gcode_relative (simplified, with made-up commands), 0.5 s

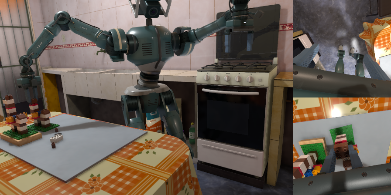R -45 -688 164, 0 -1 -100, -63 78 -1, 30. L 515 213 373, 0 0 -100, 0 -100 0, 110. Base. Camera 1267 -522 411, -91 35 -23, 37 93 -6

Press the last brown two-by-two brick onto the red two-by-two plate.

T1 G91 G1 X0.3 Y-0.1 Z-15.1 A-0.2 B-0.2 C0.0 S0.1
